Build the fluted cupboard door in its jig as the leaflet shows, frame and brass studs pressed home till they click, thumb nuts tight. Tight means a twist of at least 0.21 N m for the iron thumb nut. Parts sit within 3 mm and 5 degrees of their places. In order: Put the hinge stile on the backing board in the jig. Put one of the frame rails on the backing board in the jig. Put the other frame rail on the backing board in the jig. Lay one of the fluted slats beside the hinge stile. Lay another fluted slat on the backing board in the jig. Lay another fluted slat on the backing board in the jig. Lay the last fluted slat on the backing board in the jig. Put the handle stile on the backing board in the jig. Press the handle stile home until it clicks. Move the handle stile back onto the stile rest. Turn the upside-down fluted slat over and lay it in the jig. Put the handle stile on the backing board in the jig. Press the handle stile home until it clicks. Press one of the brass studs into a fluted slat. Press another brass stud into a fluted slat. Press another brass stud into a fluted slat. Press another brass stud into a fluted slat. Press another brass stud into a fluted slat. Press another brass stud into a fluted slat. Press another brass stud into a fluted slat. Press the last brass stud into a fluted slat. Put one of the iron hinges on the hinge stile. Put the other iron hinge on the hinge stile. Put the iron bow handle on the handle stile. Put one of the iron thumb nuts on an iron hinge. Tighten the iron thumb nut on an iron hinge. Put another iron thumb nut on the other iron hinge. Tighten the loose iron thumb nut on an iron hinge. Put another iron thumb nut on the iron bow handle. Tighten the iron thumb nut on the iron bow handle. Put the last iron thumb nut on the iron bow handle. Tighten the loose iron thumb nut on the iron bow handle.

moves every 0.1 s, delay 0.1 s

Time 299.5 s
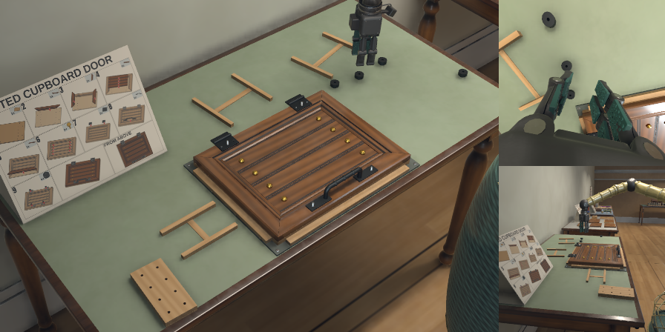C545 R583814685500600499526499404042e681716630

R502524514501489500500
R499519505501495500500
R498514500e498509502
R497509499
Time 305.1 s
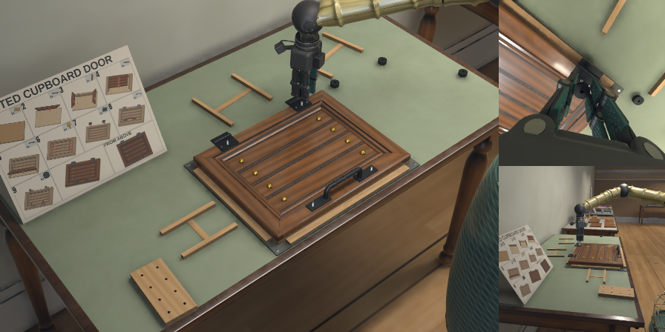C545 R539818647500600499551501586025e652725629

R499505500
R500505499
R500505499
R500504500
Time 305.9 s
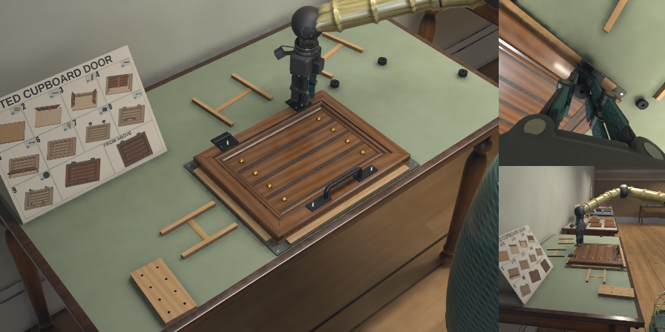C545 R539822647500600499551501586025e651727629

R500504500
R500505500
R500506500
R500500500
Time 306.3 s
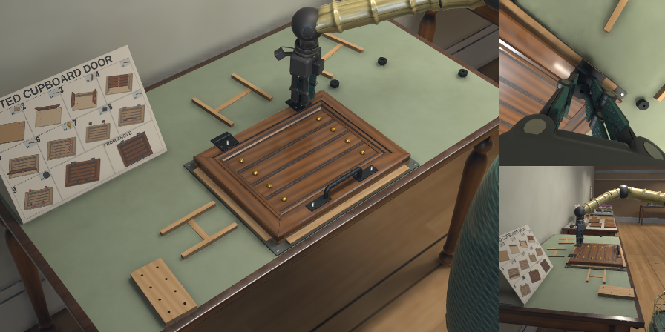C545 R539823647500600500551501586025e651727629

hold
hold
hold
hold
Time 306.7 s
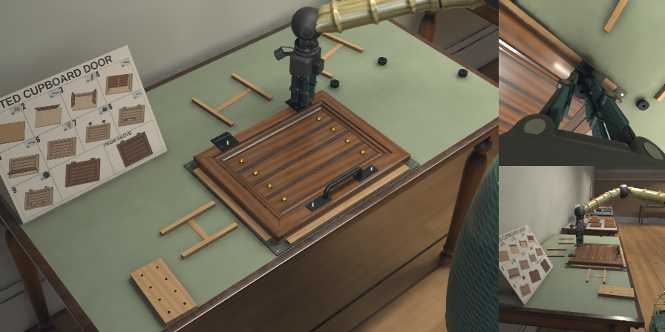C545 R539823647500600499551501586025e651727629

hold
hold
R500501500
R500502500
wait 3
R500503500
hold
R500502500
R501502500
hold
R501502499
R500503498
R499502499500501500500
hold
R499502500500500500500
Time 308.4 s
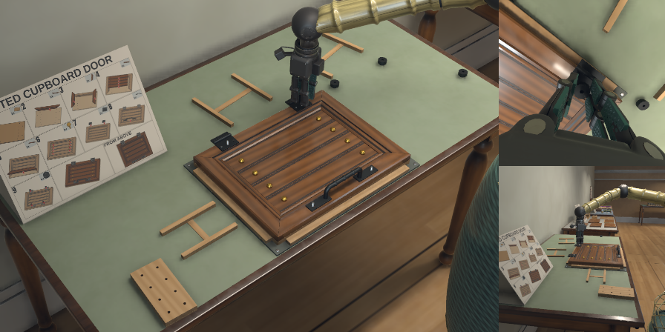C545 R539823647499600500552501586025e651726629

R498502500
R498502501
R499502501
R501500500
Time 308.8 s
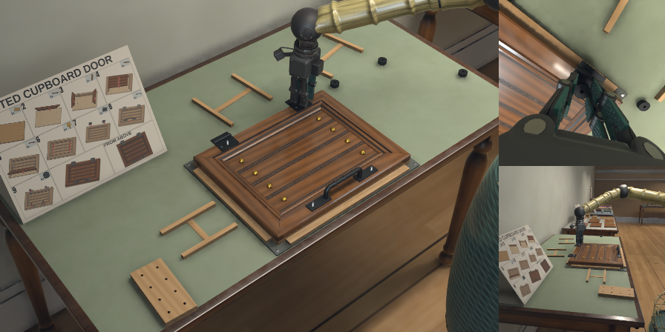C545 R538823647500600499551501586025e651727629

R501500500
R500501500
R500502500
R500503500
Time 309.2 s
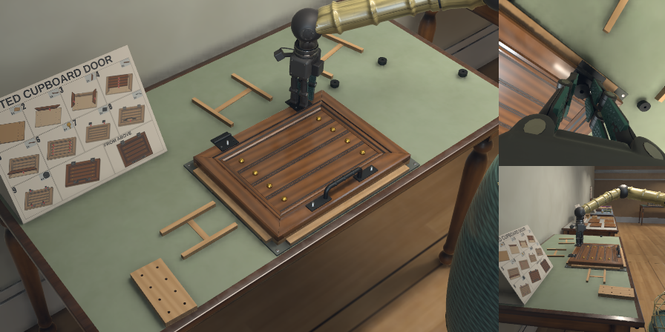C545 R538824647499600500551501586025e651727629

R500502500
R500503500499500500500
hold
R500504500
